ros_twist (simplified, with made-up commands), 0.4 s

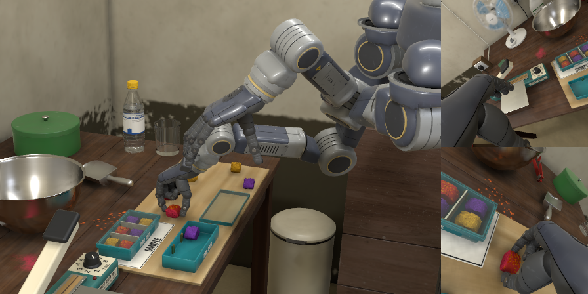R 544 -235 26, 0 0 -100, 91 -40 0, 22, tips 15 20 124, 15 71 126, 6 43 74, -10 40 66, -21 39 60. L 402 136 325, 0 0 -100, -100 0 0, 96, tips 15 12 123, 21 -106 124, 4 -106 125, -13 -107 122, -28 -104 102. Camera 340 1257 793, 6 -93 -37, -100 -7 2

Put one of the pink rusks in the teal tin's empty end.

right_twist: {linear: {x: 0.000, y: -0.001, z: 0.005}, angular: {x: 0.00, y: 0.00, z: 0.00}}
right_gripper: {position: 0.005}
right_thumb: {thumb_x: 0.002, thumb_y: 0.025, thumb_z: -0.004}
right_index: {index_x: 0.002, index_y: -0.024, index_z: -0.006}
right_middle: {middle_x: 0.000, middle_y: 0.000, middle_z: -0.011}
right_ring: {ring_x: 0.000, ring_y: 0.000, ring_z: -0.010}
right_little: {little_x: 0.002, little_y: 0.002, little_z: -0.010}
left_twist: {linear: {x: 0.000, y: 0.000, z: 0.000}, angular: {x: 0.00, y: 0.00, z: 0.00}}
left_gripper: {position: 0.096}
left_thumb: {thumb_x: 0.000, thumb_y: 0.000, thumb_z: 0.000}
left_index: {index_x: 0.000, index_y: 0.000, index_z: 0.000}
left_middle: {middle_x: 0.000, middle_y: 0.000, middle_z: 0.000}
left_ring: {ring_x: 0.000, ring_y: 0.000, ring_z: 0.000}
left_little: {little_x: 0.000, little_y: 0.000, little_z: 0.000}
